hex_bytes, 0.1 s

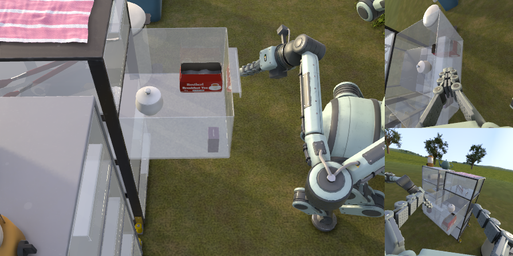R 303 618 1101, -79 7 -61, -60 5 80, 116. L 144 851 840, -51 75 43, 86 43 28, 0. Camera 1045, -1 80 60, 100 1 0

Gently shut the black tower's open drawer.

80080080080080080000080679D8408247FB7F4FF6
